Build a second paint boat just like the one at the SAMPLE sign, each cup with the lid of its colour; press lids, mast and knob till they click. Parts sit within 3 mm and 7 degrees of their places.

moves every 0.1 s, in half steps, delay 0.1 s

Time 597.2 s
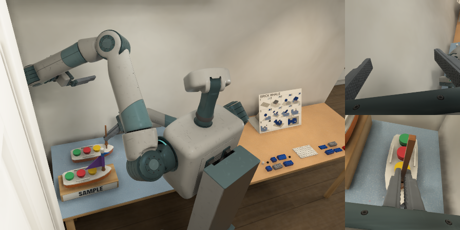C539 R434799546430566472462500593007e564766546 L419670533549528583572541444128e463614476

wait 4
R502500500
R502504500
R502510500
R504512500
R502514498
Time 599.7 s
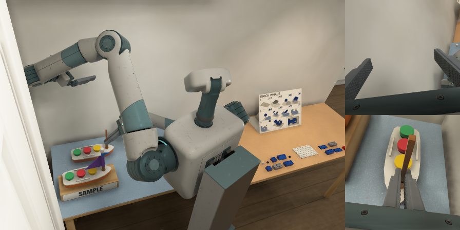C539 R434808547430565471462500593007e564768544 L420670533549527583572541444128e463614477

R506534496
hold
R500500500500500498500
hold
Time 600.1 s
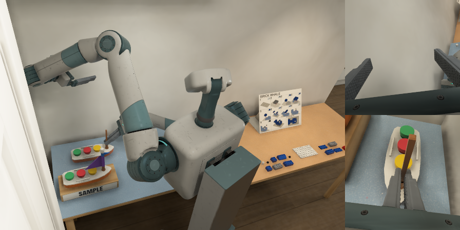C539 R434808547429565471462500593007e564768544 L420670533549527583572541444128e463614477

hold
hold
hold
hold
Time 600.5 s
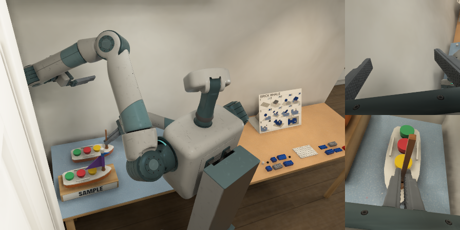C539 R434808547430566471462500592007e564767545 L419670533549527583572541444128e463614476

R502496498500500500500
hold
hold
hold
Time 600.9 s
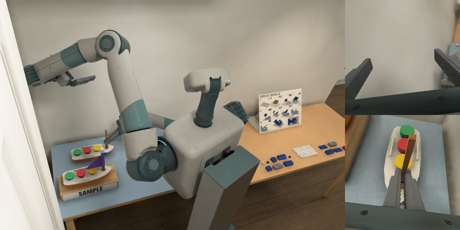C539 R434808547430566471462500592007e564767545 L419670533549527583572541444128e463614476

R502496498500500500535
hold
hold
hold
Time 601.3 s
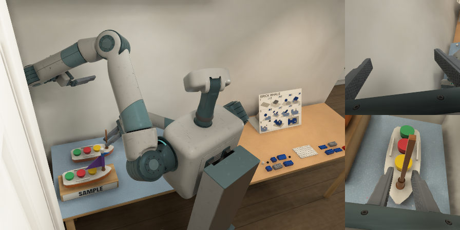C539 R434807547430566471462500592042e564767545 L420670533549527583572541444128e463614476

R506496500
R518490505500500498500
R531480510
R545468515
R549462516
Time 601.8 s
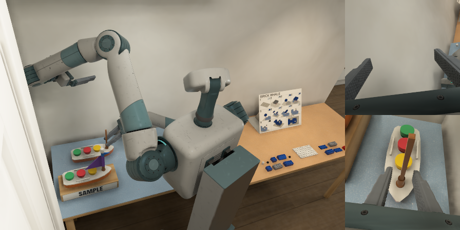C539 R437806548431566471462501593042e567767546 L419670533549527583572541444128e463614476

R545466515
R533474510500500500500
R522484506
hold
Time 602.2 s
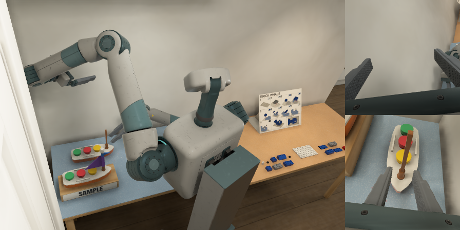C539 R443801550431566471462501593042e572766549 L420670533549527583572541444128e463614476

hold
hold
hold
hold
Re504478528
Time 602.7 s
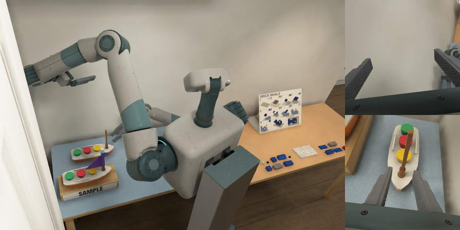C539 R444801551431566471462501593042e573766549 L419670533549528583572541444128e463614476

Re508458551
Re513440569
R502498500e511432573
Re507426571
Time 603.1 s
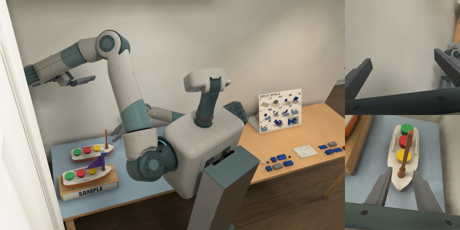C539 R444801550431566471462500593042e575762555 L419670533549527583572541444128e463614476

Re501424566
Re498422562
Re492422558
Re486420555
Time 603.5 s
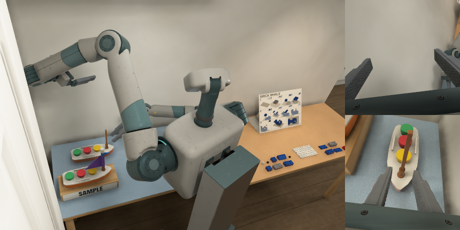C539 R444800551431566472462500593042e576750566 L420670533549528583572541444128e463614476

Re482418551
Re479418545
Re475418540
Re469418536
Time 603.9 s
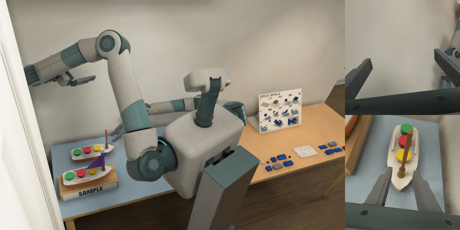C539 R444801551431566471462500593042e573734576 L420670533549528583572541444128e463614476

Re466418532
Re462418527
Re458422521
Re457424517
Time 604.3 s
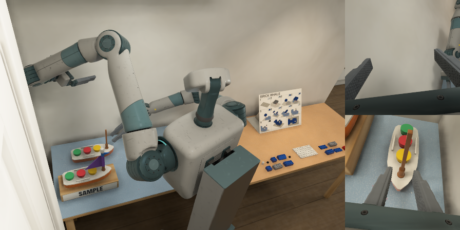C539 R444801551431566471462500593042e568721581 L420670533549528583572541444128e463614476

Re455426513
Re455430509
Re460444503
Re464456499
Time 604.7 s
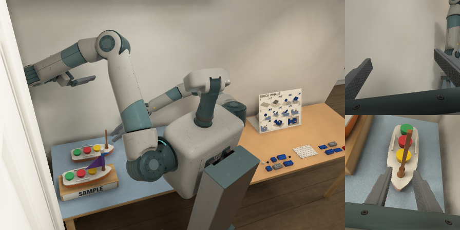C539 R444801551431566471462501593042e562709583 L420670533549528583572541444128e463614476

Re470468498
R502498496e478472498
Re484482499
hold
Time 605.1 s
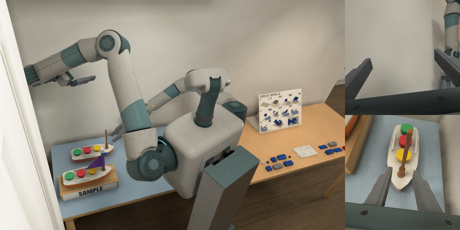C539 R444801551431566471462500593042e558704583 L420670533549528583572541444128e463614476

hold
hold
hold
hold
R508498501500510500497
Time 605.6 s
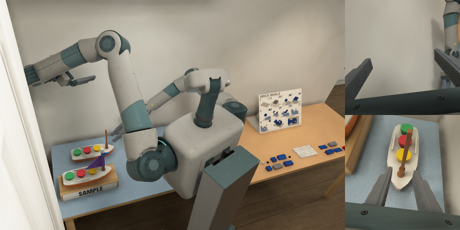C539 R444801551431566471462501592042e557702583 L420670533549528583572541444128e463614476

R518500505500520500497
R529500512500532500500
R540500523500542500500e437412481
R548500530500548500500e463442487
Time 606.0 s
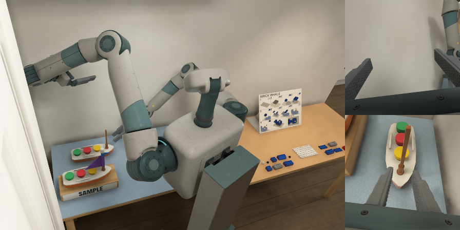C539 R447801552427566480475501597039e548690581 L420670533549528583572541444128e463614476

R554502536502552500500e492472497
R556504536502554498500e506496502
R558508536502554498500e518514507
R560508534500554498500e525526510
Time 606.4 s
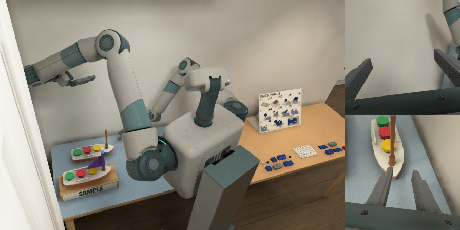C539 R454801557425566499499501600039e548686581 L420670533549527583572541444128e463613477

R558506530500552498500e541540515
R558504528500552500500e549552516
R558504528502552500500e557570514
R558506528502552500500e557578510
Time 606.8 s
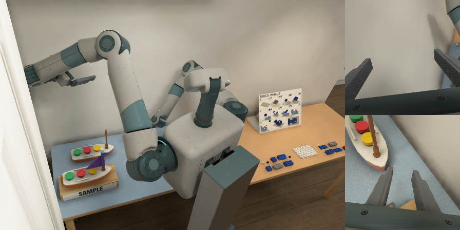C539 R464802563428566522531501595039e555694583 L419670533549527583572541444128e463614476

R558504528502552500500e562588506
R560504528500552500500e564590503
R562504529500554500500e550582498
R562504529500554500500e531568492
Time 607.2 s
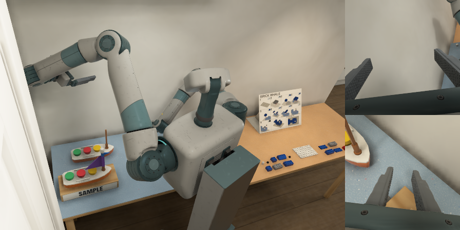C539 R473803567438566541556501583039e565707584 L420670533549528583572541444128e463614476

R560504526502554500500
R560504526502552500500
R560504524502552500500
R562504525500552500500
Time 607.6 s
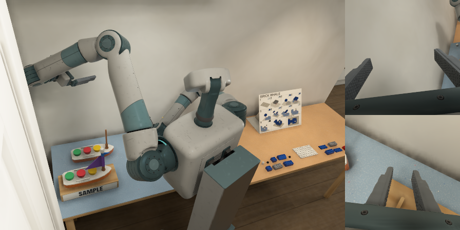C539 R482804572452566557577501564039e567714583 L420670533549528583572541444128e463614476

R562502525500552500500
R565502523502552500500
R563502523502554500500
R565504521502554500500
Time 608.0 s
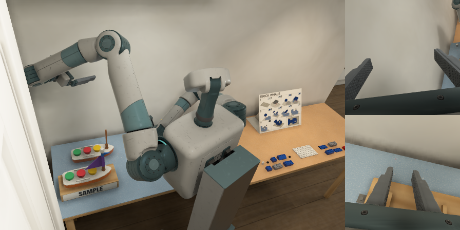C539 R492805576470566568592501540039e567720581 L420670533549528583572541444128e463614476

R563504521500554500500e485518489
R565504521500552500500e485514491
R563502521502552500500
R565502519502552498500
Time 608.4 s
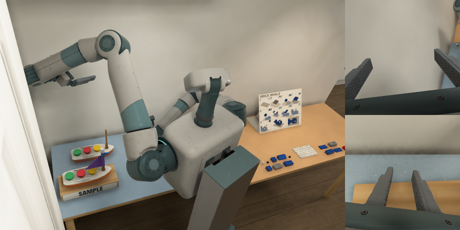C539 R501806579487567574599501516039e566722580 L420670533549528583572541444128e463614476

R565502519500554498500
R567504517500554498500
R565502517500554500500
R565504515500552500500e503516492
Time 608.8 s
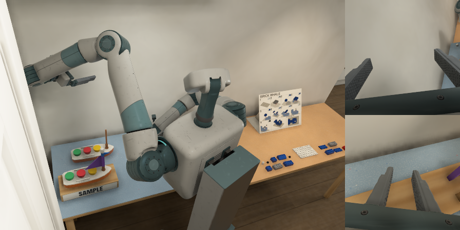C539 R510807582509567574599500487039e566726578 L420670533549528583572541444128e463614476

R565502515502552500500e494496500
R565504513502552500500e484478505
R563504513500552500500e477466508
R561502512500552500500e477460510
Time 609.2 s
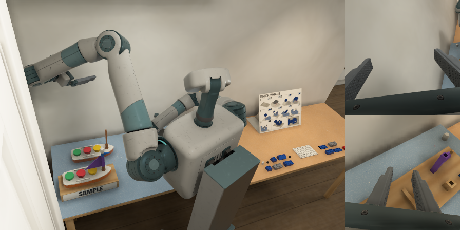C539 R522808585532566568590501457039e566725578 L420670533549528583572541444128e463614476

R561502510500552498500e477458510
R561502510500554498500e479456511
R563502511500554500500e481456511
R561502510500554500500e491458511
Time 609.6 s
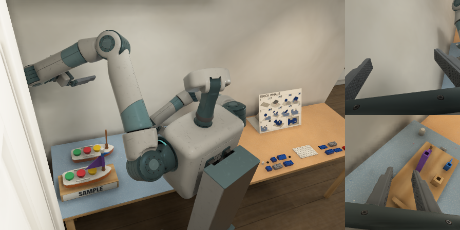C539 R531809587550566556574500433039e563719580 L420670533549528583572541444128e463614476

R562502508500552500500e501478508
R558502506500552500500
R554504506500548500500
R546512505500540500500
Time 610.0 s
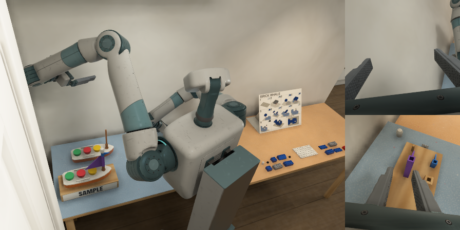C539 R540809588564566540553501415039e565716582 L420670533549528583572541444128e463614476

R534522504500530500500
R520520501
hold
hold
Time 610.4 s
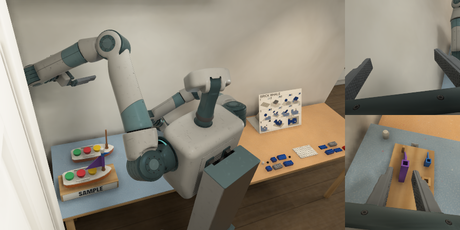C539 R545813589568566531541500409039e567718581 L420670533549528583572541444128e463614476

hold
hold
R512512501
R522524506500502500500
R527532508
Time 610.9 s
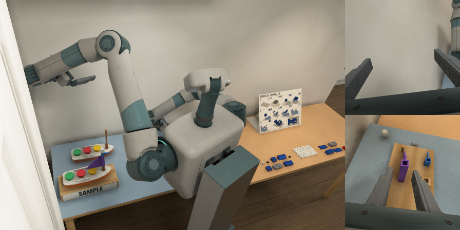C539 R545814589568566531541500409039e568719581 L420670533549528583572541444128e463614476

R526530508
R518522503
hold
hold
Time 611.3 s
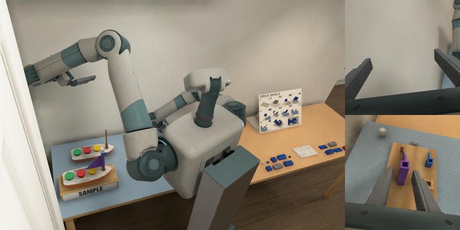C539 R549818591569566530540500409039e570722581 L420670533549528583572541444128e463614476

hold
R502498498500500500468
hold
hold
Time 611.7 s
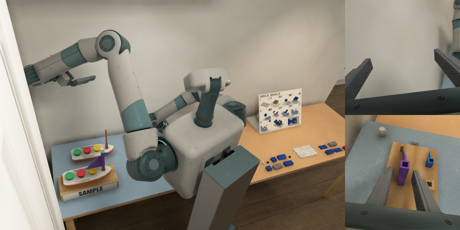C539 R549819591569566531540500409016e570722581 L420670533549528583572541444128e463614476

hold
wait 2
R500472498
R498444498500498500500
R488410497500492500500e505440520
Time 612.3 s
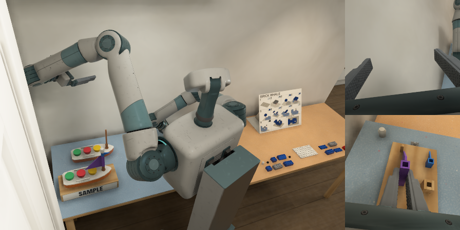C539 R549817591569566531541500409014e571720582 L420670533549528583572541444128e463614476

R478392492500482500500e486414523
R463404491500470498500e467418516
R449428486500460498500e455436507
R441454484500454498500
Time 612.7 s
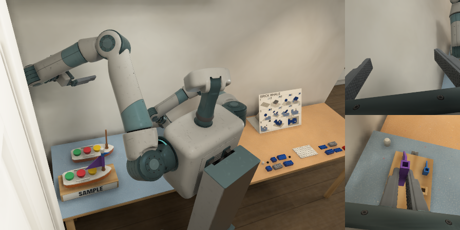C539 R545803590565567538550500413014e568708585 L420670533549528583572541444128e463614476

R435466483500450498500
R433470483500450500500
R433470483500448500500
R433470483500448500500
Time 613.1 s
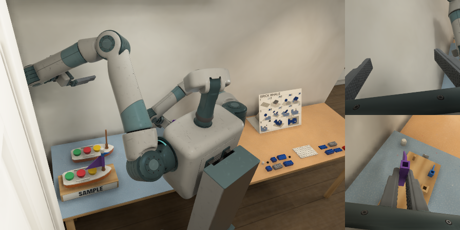C539 R535797588553566553571500429014e562704584 L419670533549528583572541444128e463614476

R433472481500448500500
R431472481500448500500
R429472481500448500500
R431472481500448500500e465466491
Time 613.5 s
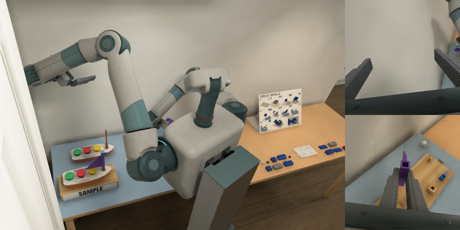C539 R525793586536566566588500452014e556700583 L420670533549528583572541444128e463614476

R429470479500448500500e469470492
R431470477500450500500e478476494
R429472477500448500500
R429472477500448502500
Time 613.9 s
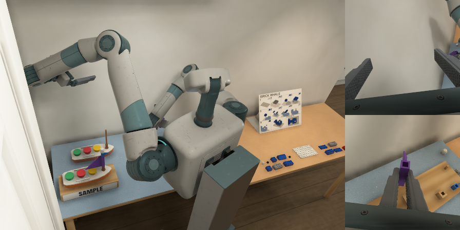C539 R514789583517566573598500478014e552695582 L419670533549528583572541444128e463614476

R429472477500448502500
R432472475500448500500
R430470475500448500500
R430472473500448500500
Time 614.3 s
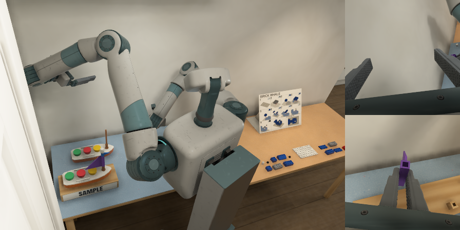C539 R504785580498566575600500503014e551691582 L420670533549528583572541444128e463614476

R434472473500450500500e512484505
R451480478500464502500e520502507
hold
hold
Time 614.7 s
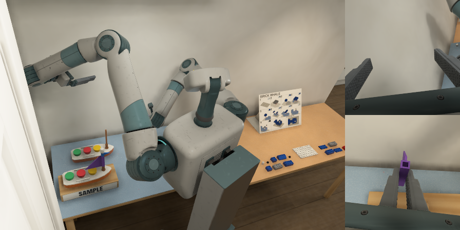C539 R493781576477566571595500530014e552688582 L419670533549527583572541444128e463614476

R498496498
hold
hold
hold
R481490491502484500500e514508505
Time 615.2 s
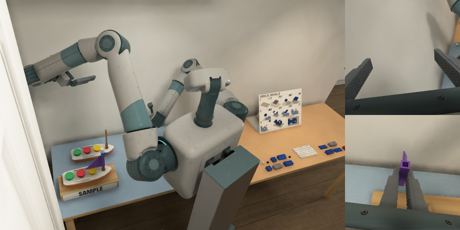C539 R492781575475566571595501532014e552688583 L419670533549528583572541444128e463614476

R459482483502468500500e522504508
R442476474500454500500e539510513
R434472471500450500500e537500513
R434472469500448500500e535490513
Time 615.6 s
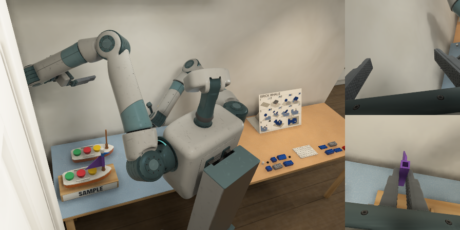C539 R486779573465566566589500546014e556689584 L419670533549528583572541444128e463613476

R432470469502448500500e523472510
R432470467500446500500
R432470467500448500500e525472510
R432472465500446502500e533486510
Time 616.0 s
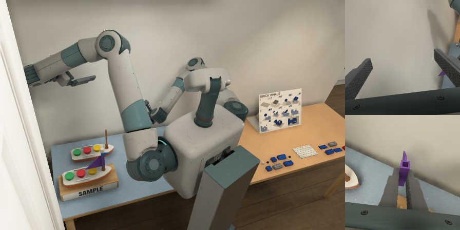C539 R475774569448566554572500569014e560685585 L420670533549528583572541444128e463613477

R434472465500448502500e533486510
R436470465500448502500
R436468465500448502500
R436470463500446500500
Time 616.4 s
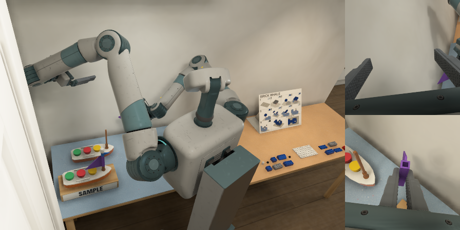C539 R465770564435566538550500586014e563681586 L420670533549528583572541444128e463613477

R436472463500446500500
R438470464500448500500
R438472464498448500500
R440470464498448500500
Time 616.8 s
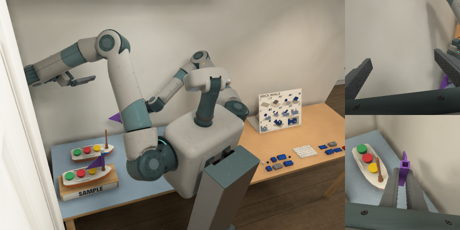C539 R455766558427566518524500597014e563674586 L420670533549528583572541444128e463613477

R440470464500448500500
R442470464500448500500
R442470464500448500500
R442472464500448500500
